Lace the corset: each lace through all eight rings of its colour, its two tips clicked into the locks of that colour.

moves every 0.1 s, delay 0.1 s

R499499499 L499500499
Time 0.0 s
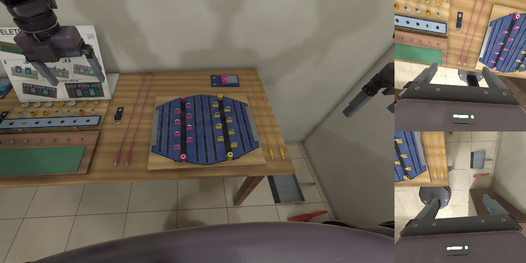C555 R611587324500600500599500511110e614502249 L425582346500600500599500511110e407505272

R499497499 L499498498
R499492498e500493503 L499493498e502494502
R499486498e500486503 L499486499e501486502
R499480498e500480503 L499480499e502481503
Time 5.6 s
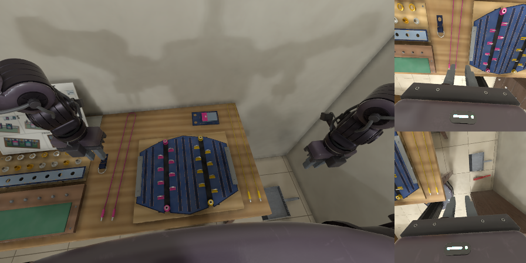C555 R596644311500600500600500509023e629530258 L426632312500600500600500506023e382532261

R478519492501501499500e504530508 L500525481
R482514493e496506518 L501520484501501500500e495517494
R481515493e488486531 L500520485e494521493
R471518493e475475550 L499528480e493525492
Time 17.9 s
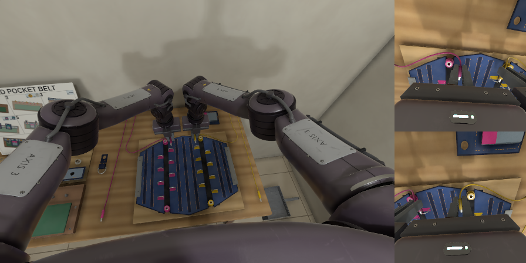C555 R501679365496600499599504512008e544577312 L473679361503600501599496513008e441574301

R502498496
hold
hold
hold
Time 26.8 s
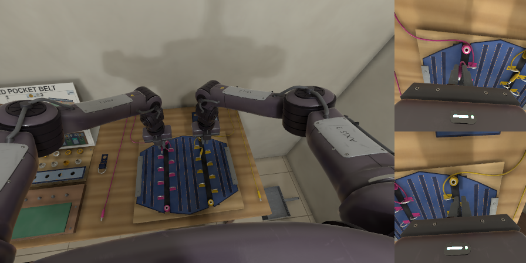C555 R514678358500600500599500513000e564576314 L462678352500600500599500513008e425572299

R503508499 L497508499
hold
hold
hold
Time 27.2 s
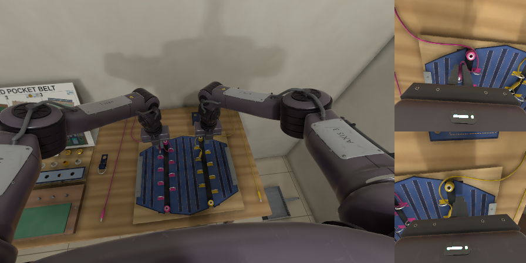C555 R515681359500600500599500513000e563578313 L461681352500600500599500512008e426573298

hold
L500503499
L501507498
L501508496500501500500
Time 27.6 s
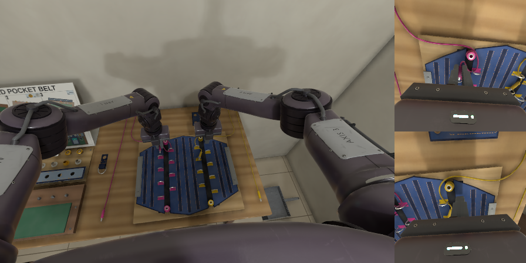C555 R515681359500600500599500512000e563578313 L461682352500600500599500513008e427574298

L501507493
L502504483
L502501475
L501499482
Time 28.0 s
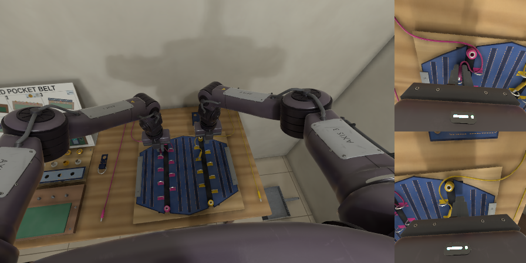C555 R515681359500600500599500512000e563578313 L462685349500600500599500512008e425575297

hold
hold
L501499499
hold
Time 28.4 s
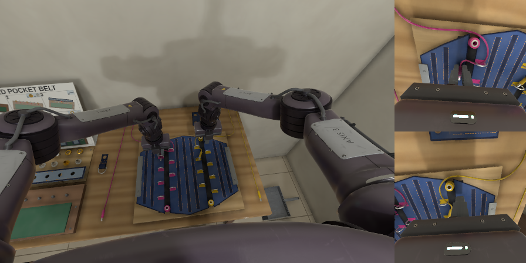C555 R515681359500600500599500512000e563578313 L462685345500600500599500512008e422575296

R500498497500501500520
R499495495500505500500
R498493493500509500500
R496495491500513500500
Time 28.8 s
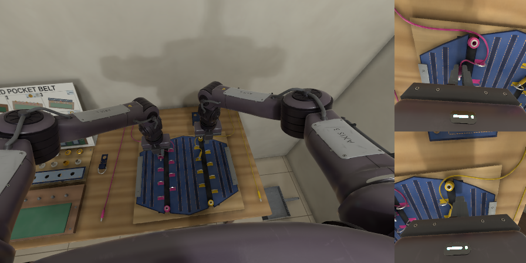C555 R515680358500600500600500509000e564577313 L462685345500600500599500512008e422575296

R496498489500516500500
R494499486500517500500
R493499485500516500500
R493499484500516500500
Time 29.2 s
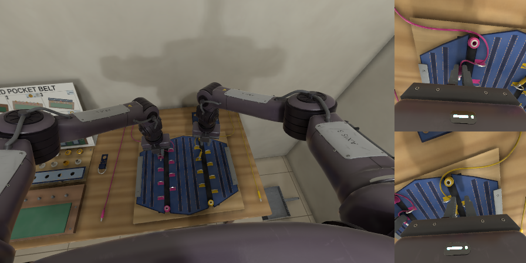C555 R512679354500600500599500487020e566579312 L462685345500600500599500512008e422575296

R493499483500516500500
R493500485500513500500
R494501488500510500500
R497508492500506500500
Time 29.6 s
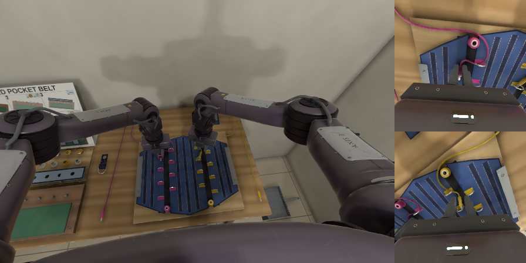C555 R509679348500600500593500464020e567582311 L462685345500600500599500512008e422575296

R499514496
R500515498
R500511499
R501505499
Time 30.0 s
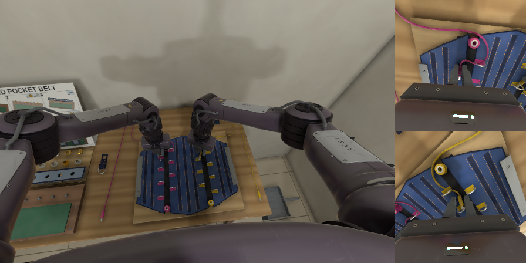C555 R508685346500600500591500459020e566585310 L462685345500600500599500512008e422575296

hold
hold
hold
R500499499500500500480
hold
